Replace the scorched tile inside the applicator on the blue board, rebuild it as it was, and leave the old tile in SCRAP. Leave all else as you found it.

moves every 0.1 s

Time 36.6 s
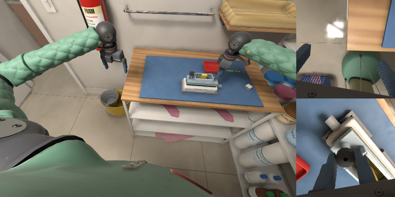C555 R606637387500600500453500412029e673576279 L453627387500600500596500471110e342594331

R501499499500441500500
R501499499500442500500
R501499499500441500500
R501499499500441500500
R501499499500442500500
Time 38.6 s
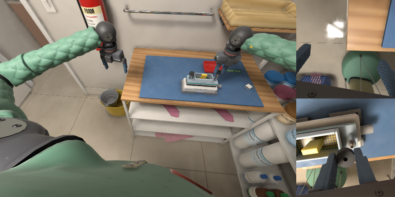C555 R601631385500600500600500492029e673567281 L453627387500600500596500471110e341593331

R455493484500537500500
R451497482500540500500e486506521
R449502482500542500500
R449507484500543500500
R451515487500543501500
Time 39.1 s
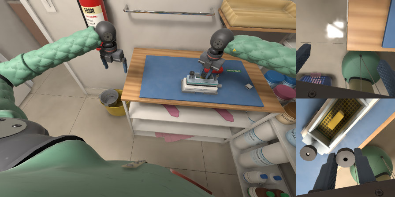C555 R576630377501600500571500429029e668570290 L453626387500600500596500471110e342593331

R452519491500543501500
R453524496500543501500
R454527501500543500500
R457530507500542500500
R457530512501543500500
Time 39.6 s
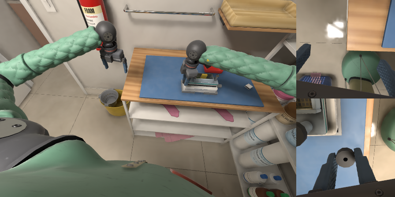C555 R552644377500600499503499400029e654584303 L453626387500600500596500471110e342594331

R460528517501543500500
R461528520501543500500
R463531521501542500500
R469531518501539500500
R479529512501532500500
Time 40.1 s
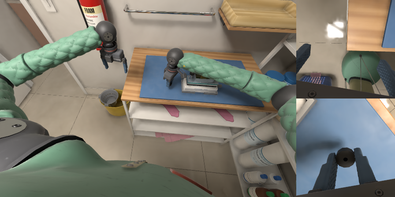C555 R533660387500600500434500425029e635600313 L453626387500600500596500471110e343594330

R490524506501523500500
R498519502501513501500
R501514499
R501506499
hold
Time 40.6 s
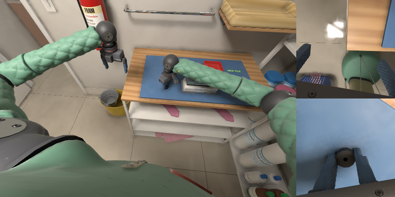C555 R530669389500600501420500440029e631606312 L453626387500600500596500470110e343594331

hold
hold
R500500499500500500515
hold
hold
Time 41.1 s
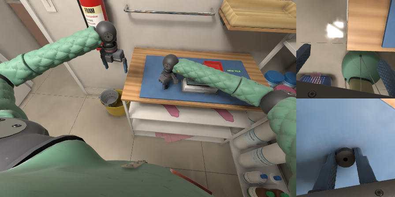C555 R530669389500600500420500441039e631606313 L453626387500600500596500471110e343594331

hold
R501496499
R501489498
R501482499500502500500
R506479499500512500500
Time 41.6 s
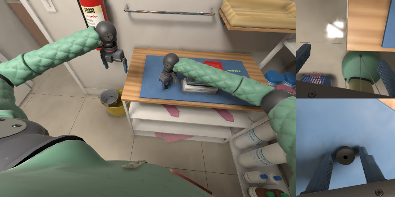C555 R530666389500600500419500441044e632605313 L453626387500600500596500471110e343594331

R512478500500525500503
R518473499500540500500
R520466500500551500500
R521462500500557500500
R520462500500557500500
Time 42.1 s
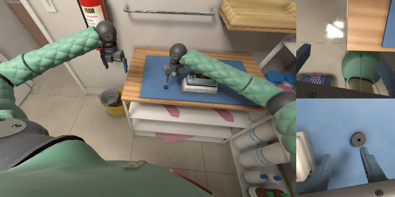C555 R538651389500600500400500510047e636605309 L453626387500600500596500471110e343594331

R521463500500557500500
R524462500500558500500
R527467500500557500500
R531471500499558500500e508499493
R535477500499557500500e520477495
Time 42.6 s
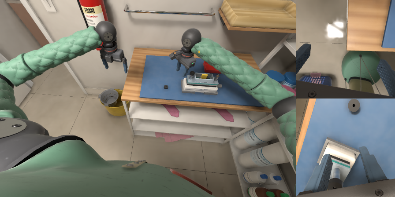C555 R551634390500600500456500590047e641606304 L453626387500600500596500471110e343594331

R539480501500557500500e526469493
R537485501500551500500e519482491
R530492500500542500500
R518499499500526500500
R508506499500512500500
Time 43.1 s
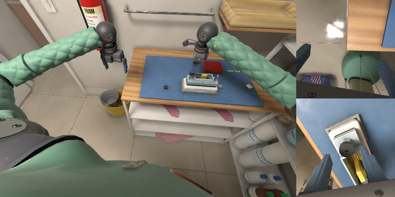C555 R566629391500600501533500595047e650599299 L453627387500600500596500471110e342594331

R502506499
hold
hold
hold
R501506498
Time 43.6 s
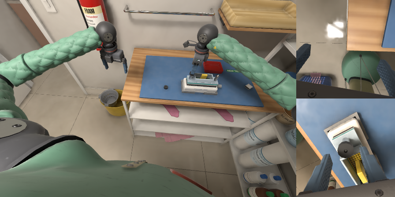C555 R567631391500600500535500594047e650600298 L453627387500600500596500471110e342594330

R501514498
R501517498
R501514499
R501509499
R500505499500500500475
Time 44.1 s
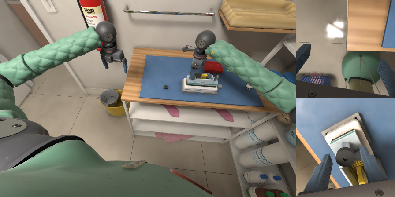C555 R567638390500600500535500594047e650603297 L453627387500600500596500471110e342594330

hold
hold
hold
R501498498500496500500
R501498498500477500500
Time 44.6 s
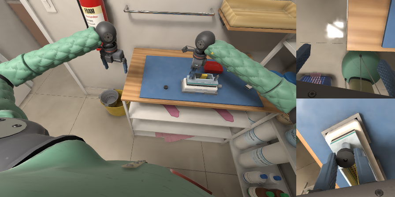C555 R567639390500600500531500595028e650603297 L453627387500600500596500471110e342594330

R501498498500455500490
R501498498500442500500
R501498498500440500500
R501498498500440500500
R501498498500440500500
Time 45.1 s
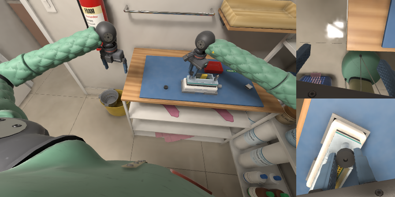C555 R567639390500600500436500577028e653596298 L453627387500600500596500471110e342594330

R501498498500440500500
R501498498500441500500
R501498498500441500500
R501498498500443500500
R501498498500441500500
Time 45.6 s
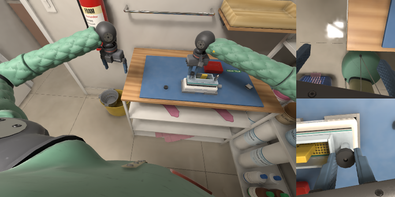C555 R567639390500600500401500485028e655588299 L453627387500600500596500471110e342594330

R501498498500442500500
R501498498500442500500
R501498498500442500500
R501498498500443500500
R501498498500442500500
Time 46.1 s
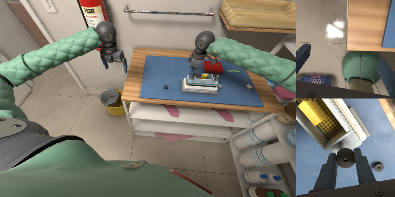C555 R567639390500600501460501408028e656582300 L453627387500600500596500471110e342594330

R501498498499442500500
R501498498499441500500e498487507
R501498498499443500500
R501498498500442500500
R501498498500442500500
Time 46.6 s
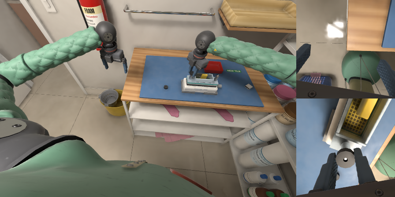C555 R567638390500600500558500418028e657576301 L453627387500600500596500471110e342594330

R501498498500442500500
R501498499500442500500
R501498499500442500500
R501498499500443500500
R501498499500445500500
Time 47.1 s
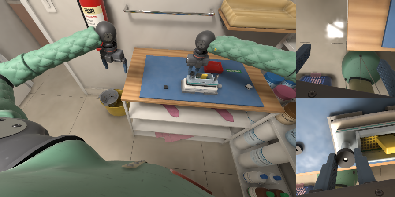C555 R567638391500600500600500506028e658572302 L453627387500600500596500471110e342594331

R501498499500463500500
hold
R501498499500497500500
hold
R501498499500500500512
hold
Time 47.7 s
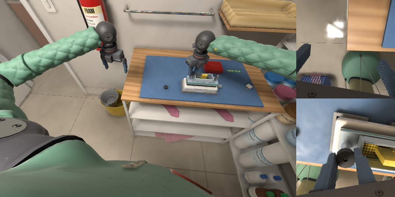C555 R567638390500600500596500529028e658570303 L453627387500600500596500471110e342594330

hold
hold
R500499498500503500500
R500499498500521500500
R500499498500541500500
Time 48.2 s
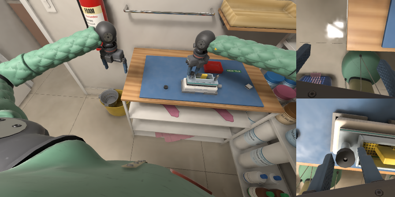C555 R567638390500600500598500519040e658571303 L453627387500600500596500471110e342594330

R501499498500554500500e496506503
R501498499500558500500
R501497499500557500500
R500499499500557500500
R500499499501558500500
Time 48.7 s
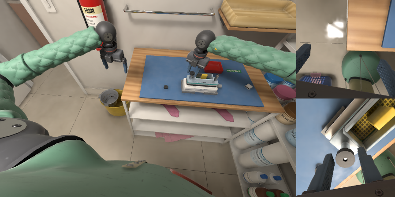C555 R567638390500600500570500429040e657574302 L453627387500600500596500471110e342594330

R500499499501558500500
R501498498500557500500
R501499498500557500500
R501499499500557500500
R500499499500558500500
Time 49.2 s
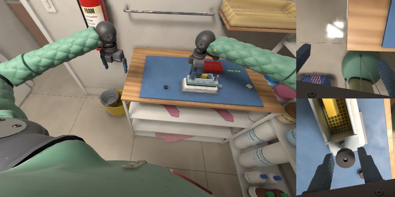C555 R567638390500600500475500403040e657580301 L453627387500600500596500471110e342594330

R500499499500557500500
R500499498500557500500
R501498499500558500500
R501499498500558500500
R501499499501560499500
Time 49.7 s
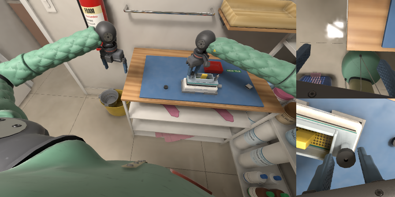C555 R567638390500600500405500470040e656586300 L453627387500600500596500471110e342594330

R500499499500559499500
R500499498500560500500
R500499499500559500500
R501499498500560500500
R500498499500561500500
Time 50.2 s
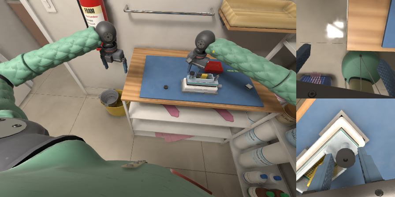C555 R567638391500600500427500568040e653594299 L453627387500600500596500471110e342594330

R501499498500560500500e492514501
R501498499500559499500
R501499499500549499500
R500499499500538500500
R500499499501525500500
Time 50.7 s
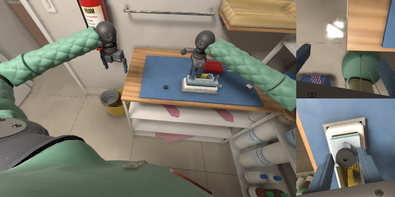C555 R567638391500600500509500600040e651600298 L453627387500600500596500471110e342594330

R501499498501514500481
R501498498500506500500
hold
hold
hold
hold
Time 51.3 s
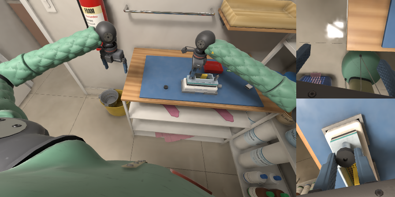C555 R567638390500600500523500597029e651601297 L453627387500600500596500471110e342594330

R500499499500494500500
R500498499500474500500
R500498499500453500500
R500498499500442500500
R500498499500441500500
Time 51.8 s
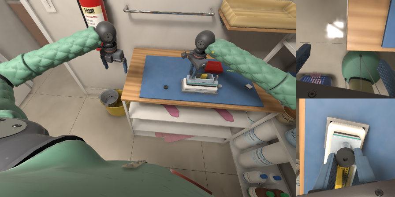C555 R567638391500600500458500591029e652597298 L453627387500600500596500471110e342594331

R500498498500440500500
R500498498500440500500
R500498498500439500500
R500498498500440500500
R501498498500440500500
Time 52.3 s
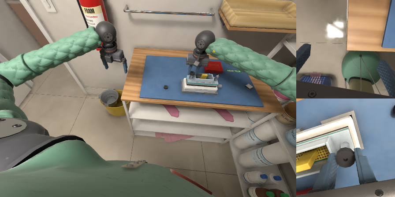C555 R567638391500600500400500508029e655589299 L453627387500600500596500471110e342594330

R501498498500442500500
R501498498500442500500
R501498498500443500500
R501498498500441500500
R501498498500442500500
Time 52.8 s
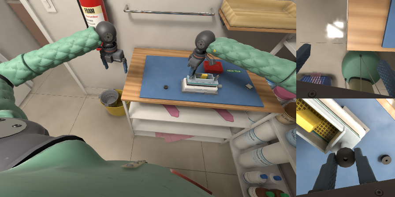C555 R567638390500600501442501419029e656583300 L453627387500600500596500471110e342594330

R501498498500443500500
R502498498500443500500
R502498499500442500500e498489506
R502498499500442500500
R502498499500442500500
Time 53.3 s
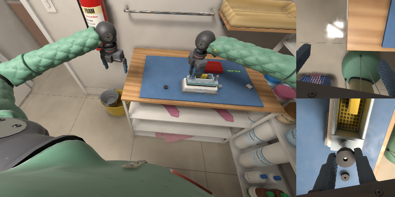C555 R567638390500600500538500407029e657577301 L453627387500600500596500471110e342594331

R502498499500442499500
R502498499500442499500
R502498499500443500500
R502498499500443500500
R501498499500442499500
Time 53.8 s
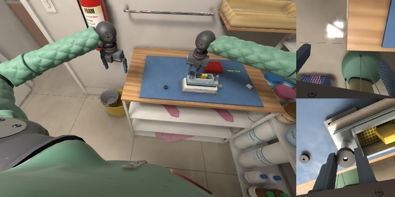C555 R567638390500600500599500483029e658573302 L453627387500600500596500471110e342594331

R501498500500442500500
R501498500500447500500
R501498500500467500500
hold
R501498500500498500500e496498505
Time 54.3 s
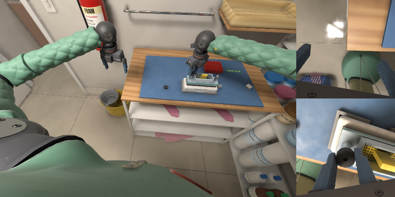C555 R567638390500600500591500542029e658570303 L453627387500600500596500471110e342594331

hold
hold
R501498499501501500511
hold
hold
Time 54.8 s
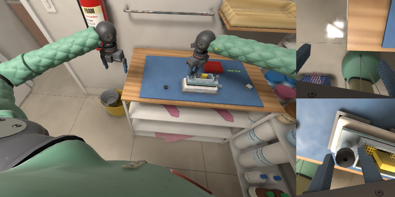C555 R567638390500600500591500542040e658569303 L453627387500600500596500471110e342594331

hold
R500499499500505500500
R500499499500525500500
R500499499500545500500
R501498499500556500500
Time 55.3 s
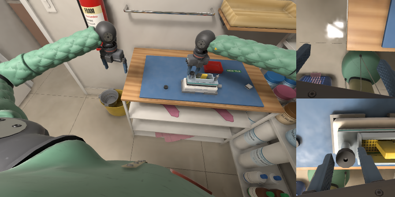C555 R567638391500600500600500502040e658570303 L453627387500600500596500471110e342594330

R501499498500558500500
R501499498500558500500
R500498499500557500500
R500499499500557500500
R500499498500557500500
